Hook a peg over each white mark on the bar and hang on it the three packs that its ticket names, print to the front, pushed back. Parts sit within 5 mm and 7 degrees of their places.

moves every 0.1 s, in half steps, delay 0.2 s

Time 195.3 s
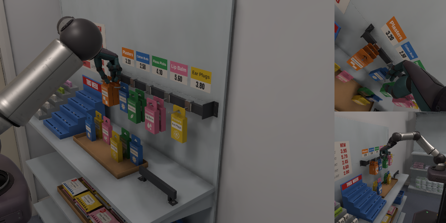C522 R449583533523596484575493566014t515533624i524561625m506562625r490540566l479539559e451530440

R492606443498504504500e526520487
R504616455498506504500e530530496
R513620464e531538506
R528612481499504502500e532546513
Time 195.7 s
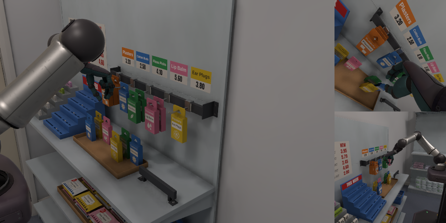C522 R445598522521596483577495564014t515533624i524561625m506561625r490540566l479539560e454529434

R539602499499504502500
R541580509
R533556511
R519530506
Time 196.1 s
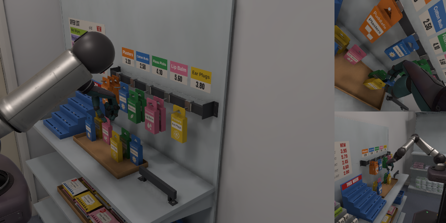C522 R450617520519596482578496562014t515533624i524561625m506561625r490540566l479539560e459537436

R508512502502500501500
R501502498
hold
hold
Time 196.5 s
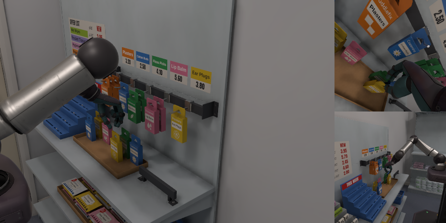C522 R453623521519597482579496562014t515533624i524561625m506561625r490540566l479539560e461540438

R499512497
R502526496e506518510
R502536496e509524512
R500534496
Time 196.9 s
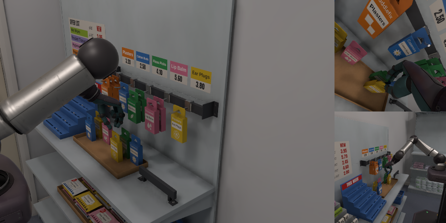C522 R453624521519597482579496562014t515533624i524561625m506561625r490540566l479539560e461541438

R499522497
R499510497500502500500
hold
Rt500504500i500496500m500495500
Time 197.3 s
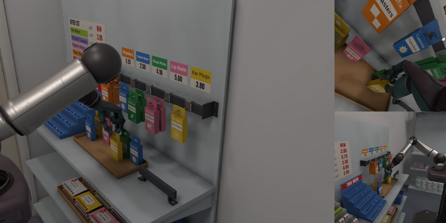C522 R453629521519597482579496562014t515533624i524561625m506561625r490540566l479539560e462544439

hold
R499498497m500495500
Rt500504500i499496500m500494500
Ri500496500m500495500
